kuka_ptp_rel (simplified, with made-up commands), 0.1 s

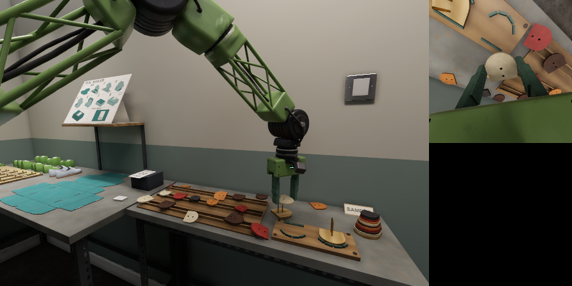R joints 8 48 83 1 49 95, 972 -126 87, 0 1 -100, -97 24 1, 59. Torso joints 592. Base. Camera 461 -479 357, 56 81 -14, 82 -57 -2

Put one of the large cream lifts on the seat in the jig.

PTP_REL {A1 1.47, A2 0.55, A3 -1.75, A4 -0.11, A5 1.13, A6 7.83}
GRIP(50.6)
